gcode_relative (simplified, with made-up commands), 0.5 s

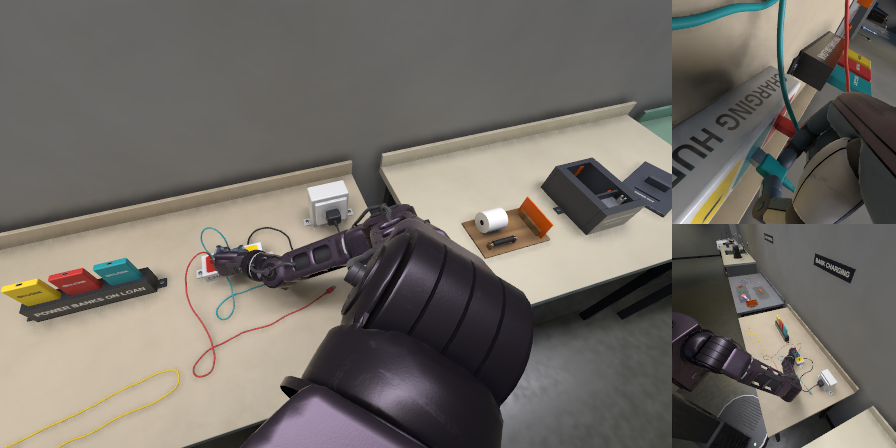R 521 -311 56, 75 -56 -34, 57 82 -9, 5, tips 18 25 91, 15 46 93, 5 38 53, -8 36 46, -19 36 42. Base. Head -61 53. Camera 85 -68 718, 29 -53 -80, -88 -48 0

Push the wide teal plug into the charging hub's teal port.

G91 G1 X-4.2 Y4.0 Z-1.0 A0.0 B0.0 C0.0 S0.0
M100 (thumb) 0.1 0.5 -0.6
M100 (index) 0.5 -0.5 -1.5
